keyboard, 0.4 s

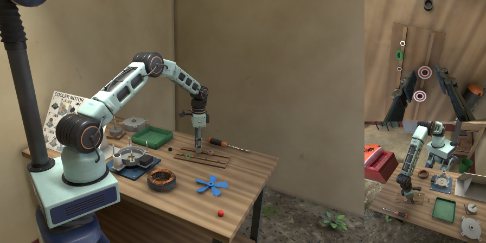R 77 697 1327, 0 100 0, -8 0 100, 46. Base. Camera 742, 0 39 92, 100 0 0

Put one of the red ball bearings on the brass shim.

> f1
